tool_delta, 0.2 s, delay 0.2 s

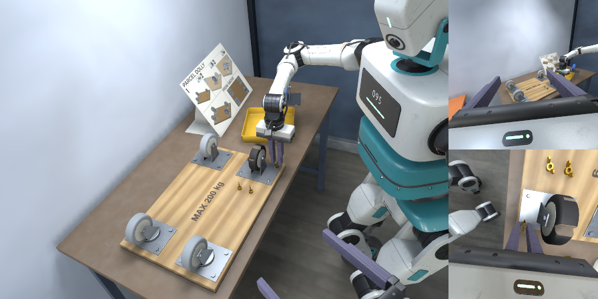R 74 859 924, 0 100 0, -88 0 48, 17. L 48 492 286, -54 7 84, 84 -3 55, 128. Base. Camera 919, -10 64 76, 99 15 0

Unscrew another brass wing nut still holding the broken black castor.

R499501512500499500483 L500500500 B500500500
